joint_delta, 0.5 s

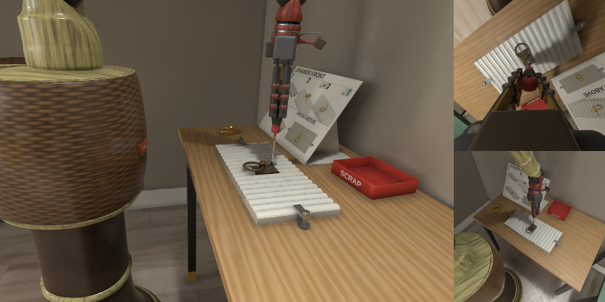R joints -8 15 34 97 0 34 -160, 550 71 183, 0 -1 -100, 21 98 -1, 31. Torso joints 363. Base. Camera 430 -694 358, -2 93 -37, 100 3 4

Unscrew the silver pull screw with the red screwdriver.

R526479481499513536560469 B500500500
